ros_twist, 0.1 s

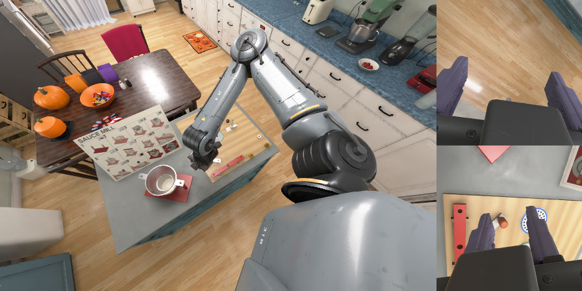R 385 -224 1088, 32 -4 -94, 93 -15 33, 40. L 386 370 1330, 0 0 -100, 0 -100 0, 94. Base. Head -63 63. Camera 189 -56 1741, 21 -40 -89, -89 -45 0

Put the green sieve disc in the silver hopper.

right_twist: {linear: {x: -0.009, y: -0.221, z: -0.049}, angular: {x: 0.06, y: 0.29, z: 0.11}}
right_gripper: {position: 0.040}
left_twist: {linear: {x: 0.000, y: 0.000, z: 0.000}, angular: {x: 0.00, y: 0.00, z: 0.00}}
left_gripper: {position: 0.094}
cmd_vel: {linear: {x: 0.000, y: 0.000}, angular: {z: 0.00}}
head: {pan: 0.00, tilt: 0.00}
